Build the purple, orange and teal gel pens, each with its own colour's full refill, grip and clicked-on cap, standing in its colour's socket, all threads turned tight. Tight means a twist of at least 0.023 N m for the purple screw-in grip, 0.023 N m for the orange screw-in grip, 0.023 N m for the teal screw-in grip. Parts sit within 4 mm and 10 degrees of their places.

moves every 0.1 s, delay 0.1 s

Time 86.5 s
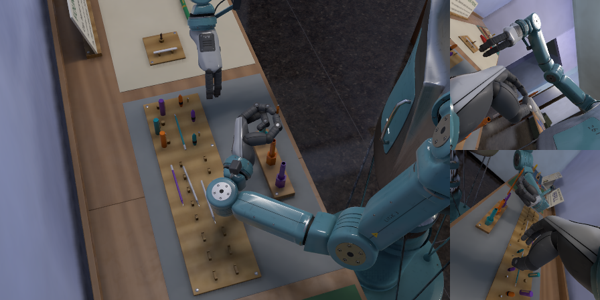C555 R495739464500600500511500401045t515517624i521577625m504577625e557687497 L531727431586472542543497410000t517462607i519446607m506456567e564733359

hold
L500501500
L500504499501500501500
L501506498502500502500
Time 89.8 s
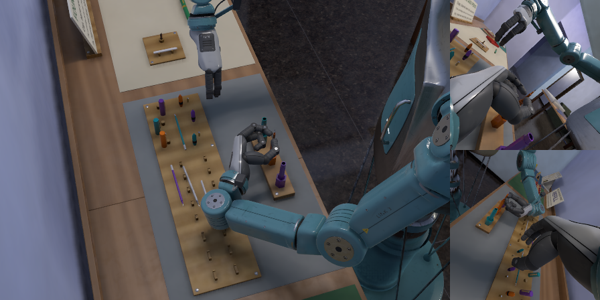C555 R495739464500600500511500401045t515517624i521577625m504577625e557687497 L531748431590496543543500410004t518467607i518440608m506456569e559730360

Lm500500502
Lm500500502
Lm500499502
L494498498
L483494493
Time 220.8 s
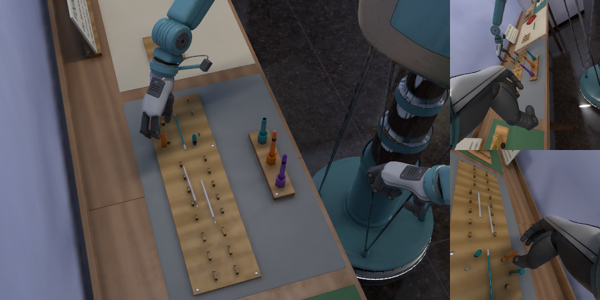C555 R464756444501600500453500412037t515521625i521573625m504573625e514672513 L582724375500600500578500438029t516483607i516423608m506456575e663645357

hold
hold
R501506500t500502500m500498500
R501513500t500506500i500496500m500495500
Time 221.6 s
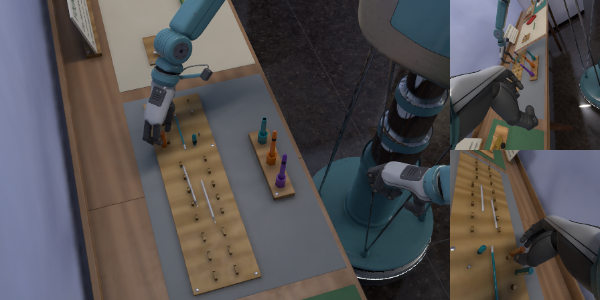C555 R464763444501600500453501412026t515527625i521569625m504567626e517676508 L582724375500600500578500438029t516483607i516423608m506456575e663645357

R500504500t500505500i500496500m500494500
Rt500505500i500496500m500494500
R500500500t500505500i500496501m500494500
Rt500505500i500496501m500494500
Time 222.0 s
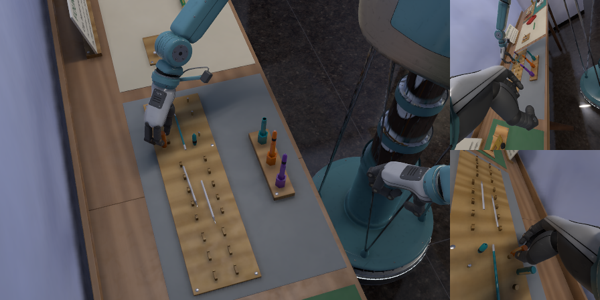C555 R464764444501600500453501412014t515533625i521564625m504560626e518677506 L582724375500600500578500438029t516483607i516423608m506456575e663645357

Rt500505500i500495500m500494500
Rt500500499i500493499m500499499
Ri500493499
Rt500504499i500498500m500497499
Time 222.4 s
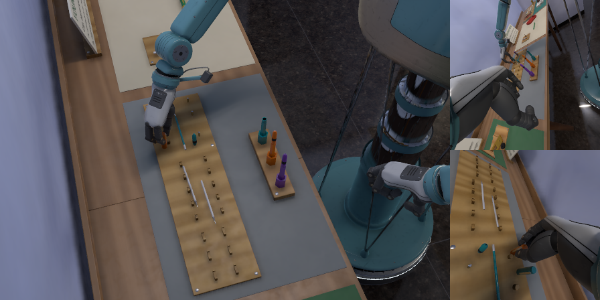C555 R464764444501600500453501412008t516535625i522559626m504557626e518677506 L582724375500600500578500438029t516483607i516423608m506456575e663645357

Rt500510498i499498499m500496499
Rt501511498
Ri499496498
Rt500509497i500495498m500496498
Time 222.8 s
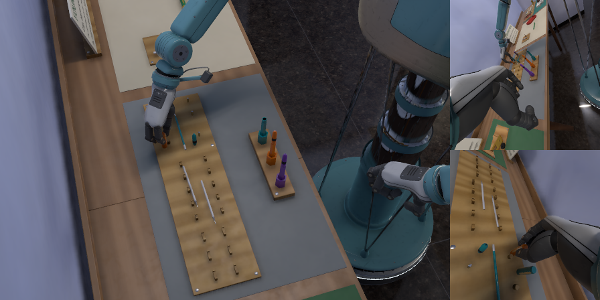C555 R464764444501600500453501412006t516537625i521559626m504556626e518677506 L582724375500600500578500438029t516483607i516423608m506456575e663645357

R499500500i500494498
R499500499
hold
hold
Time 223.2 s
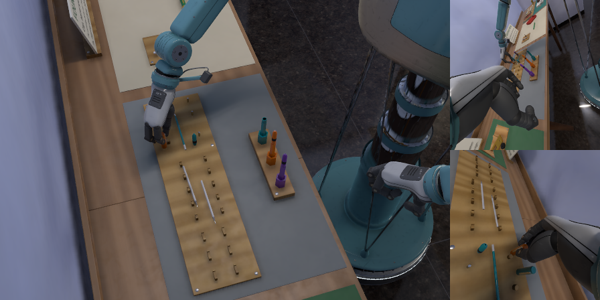C555 R464764443501600500453501412005t516537624i521559625m503556625e518677505 L582724375500600500578500438029t516483607i516423608m506456575e663645357

hold
R502489500499498500500
R506479499499495500500
R520475497500486500500e490484526
R536475493500475500500
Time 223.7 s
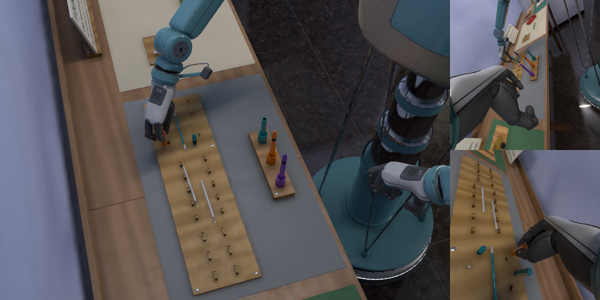C555 R465760443500600500456500410005t516537624i521559625m503556625e516675510 L582724375500600500578500438029t516483607i516423608m506456575e663645357

R545474490500468500500m501495498
R550473489500464500500t500510497i499494498
R552472489499463500500t500511497i499493498
R552472489499463500500
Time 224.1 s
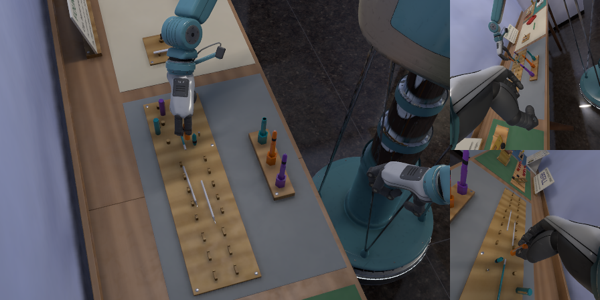C555 R482749440500600500497500400005t516537624i521559625m504556625e514670519 L582724375500600500578500438029t516483607i516423608m506456575e663645356

R552473489500463500500
R552473489500463499500
R552472488500462499500
R551473488500463499500
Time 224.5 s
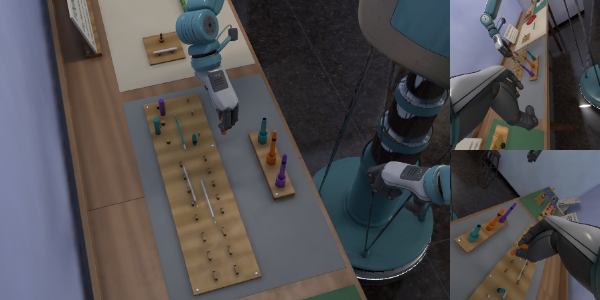C555 R504738435499600499548500412005t516537625i521558626m504556625e512667519 L582724375500600500578500438029t516483607i516423608m506456575e663645356

R548475489500466500500e496498478
R543479491500470500500e497499478
R531491496500480499500e500502485
R520502499500491499500t499510497i500494498
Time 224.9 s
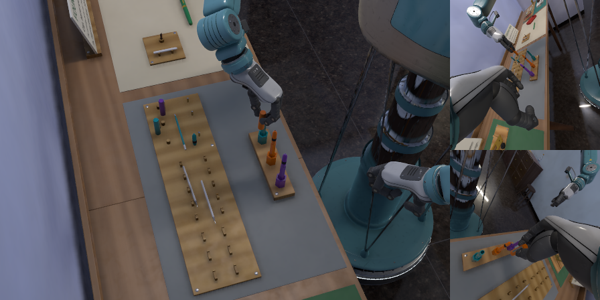C555 R524727431499600499584500446005t516537625i521558626m504556625e510666511 L582724375500600500578500438029t516483607i516423608m506456575e663645357

R510504500500497499500t499508497i500495498
hold
hold
R500500500i499496499
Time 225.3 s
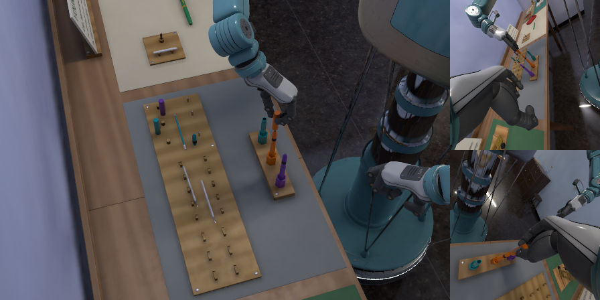C555 R530728431500600499588499453005t515536625i522558625m504556625e511668509 L582724375500600500578500438029t516483607i516423608m506456575e663645357

hold
R500501501499500499500
R500503501498500498500
R499505500498500498500
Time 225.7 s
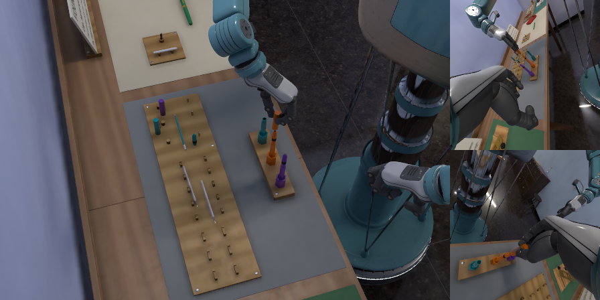C555 R530728431501600498588498453006t515536624i521559626m504556625e511668509 L582724375500600500578500438029t516483607i516423608m506456575e663645357

R500507500
R500509500
R500512500
R500517500
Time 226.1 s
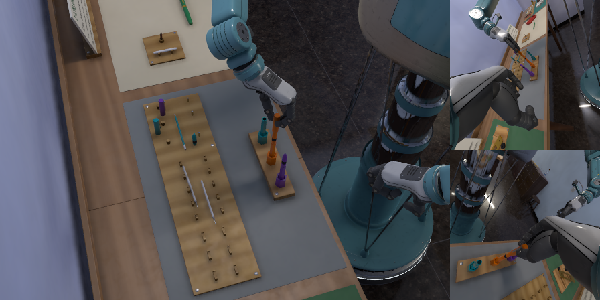C555 R530731431503600497588496453006t515536624i521559626m504556625e512669509 L582724375500600500578500438029t516483607i516423608m506456575e663645357

R501522500
R500521500
R500516500
R500508500
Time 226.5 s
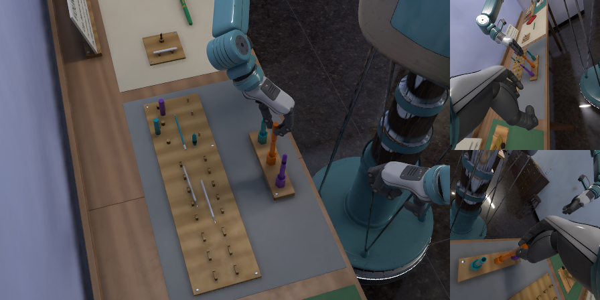C555 R530739431503600497588496453006t515536624i521559626m504556625e514672508 L582724375500600500578500438029t516483607i516423608m506456575e663645357

R500503500500500500500
hold
hold
R500501500t500510497i500494498m500494497
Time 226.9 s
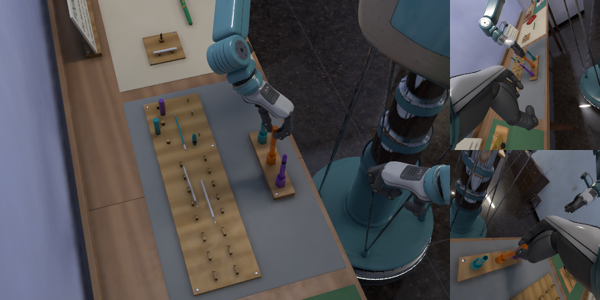C555 R530741431503600497588496453006t515536624i521559626m504556625e515673507 L582724375500600500578500438029t516483607i516423608m506456575e663645357

R500503500t501518494i500489496m500492496
R500505500500501500500t502525490i499485493m501489494
R500506500500502500500i499485494
R500508500500503500500t502525489i498484493
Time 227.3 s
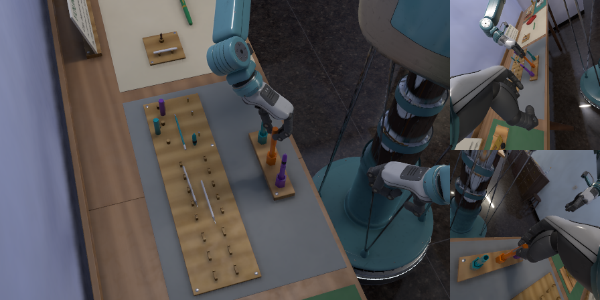C555 R530742431503600497588496453003t516538624i521557625m504555625e515674507 L582724375500600500578500438029t516483607i516423608m506456575e663645357

R500511501500503500500t502529487i498483493m501488494
R500514501501503500500t503532485i498481492m500487494
R500516502501503500500t504534483i499479491m500488495
R500515502
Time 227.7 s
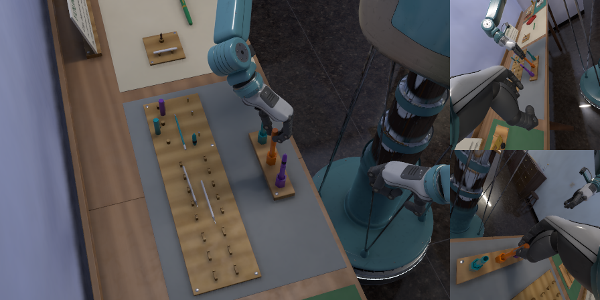C555 R530744430503600496586495449003t516538624i520557625m503554624e516674507 L582724375500600500578500438029t516483607i516423608m506456575e663645357

Ri499479490
R500509502501501500500
hold
hold
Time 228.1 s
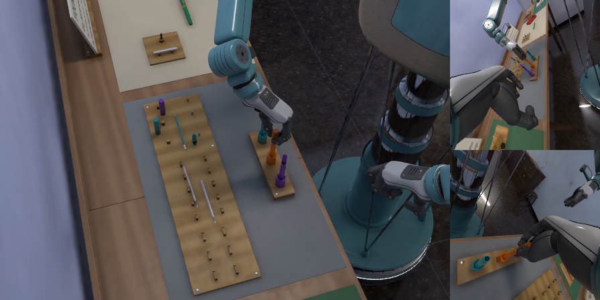C555 R530745430503600496585495447001t516539624i522557625m502554625e516675508 L582724375500600500578500438029t516483607i516423608m506456575e663645357

R500500503t503530485i497481491m502489495
R499492504t502526488i497483493m502491496
R499486502t502524490i499484494m502491496
R499482500t500517493i502487495m502494497
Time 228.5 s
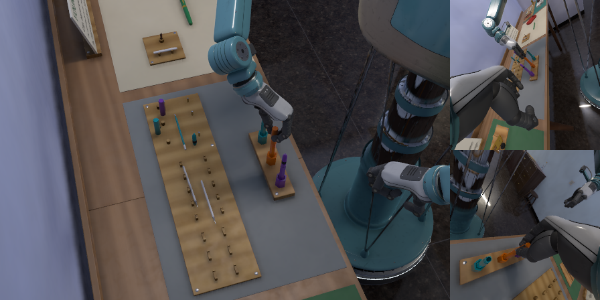C555 R530743431503600497585496447002t517539624i519559625m502555625e516674509 L582724375500600500578500438029t516483607i516423608m506456575e663645357

R500488500t499514495i501489496
Rt498513495m502495497
Ri499490496
Ri499491497m501495498
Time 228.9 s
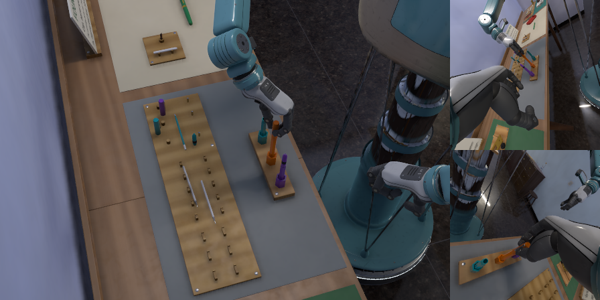C555 R530739431503600497585496447003t517539624i522558625m504555625e514673510 L582724375500600500578500438029t516483607i516423608m506456575e663645357

Rt498513495
R500501500
R500505500i498491497
R500510500
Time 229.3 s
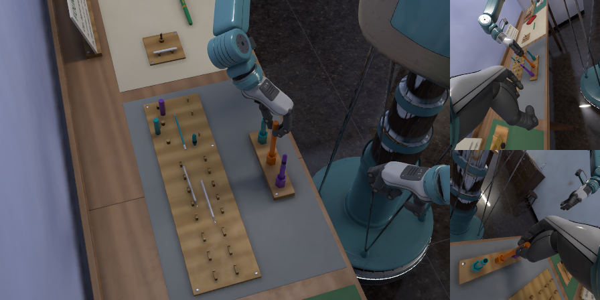C555 R530740431503600497585496447004t517539624i522559626m504556626e514673510 L582724375500600500578500438029t516483607i516423608m506456575e663645357

R500512500
R500511500
R500507500
hold
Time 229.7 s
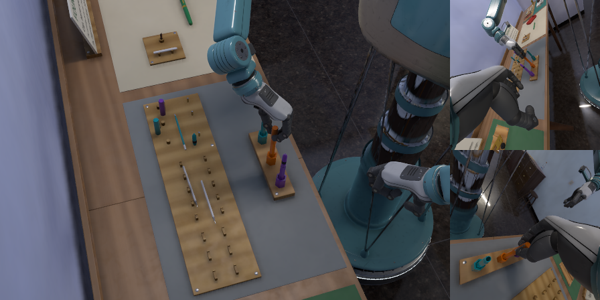C555 R530744431503600497585495447004t517538624i521559626m504556626e516674509 L582724375500600500578500438029t516483607i516423608m506456575e663645357

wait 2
Rt499506498i500496499m500497499
Rt500501500i500499500m500499500
Rt500499500i500501500m500501500
Rt500498500i500502500m500502500
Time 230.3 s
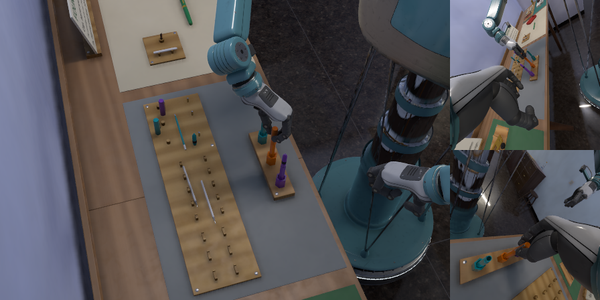C555 R530744431503600497585496447005t517537625i522560626m503556626e516675509 L582724375500600500578500438029t516483607i516423608m506456575e663645357

Rt500498500i500502500m500503500
Rt500498500i500503500m500503500
Rt499492499i499508499m501511499
Rt499487499i499512499m501514499
